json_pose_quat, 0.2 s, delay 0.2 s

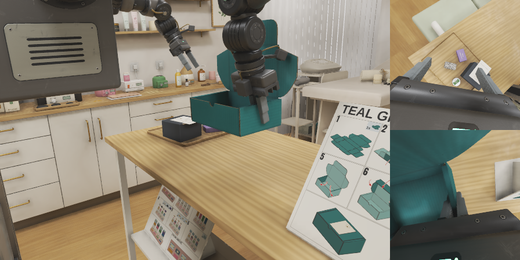R 511 -104 1079, 28 0 -96, 0 -100 0, 9. L 698 497 1168, 34 -40 -85, -76 -65 0, 107. Base. Camera -37 -651 1271, 52 81 -28, 83 -55 -5
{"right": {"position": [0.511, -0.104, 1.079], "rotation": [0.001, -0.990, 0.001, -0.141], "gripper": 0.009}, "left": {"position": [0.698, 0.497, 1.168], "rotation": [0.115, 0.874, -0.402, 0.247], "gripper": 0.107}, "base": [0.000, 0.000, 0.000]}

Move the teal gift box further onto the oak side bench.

{"right": {"position": [0.510, -0.105, 1.069], "rotation": [0.003, -0.990, 0.001, -0.142], "gripper": 0.000}, "left": {"position": [0.697, 0.497, 1.158], "rotation": [0.114, 0.874, -0.402, 0.248]}}
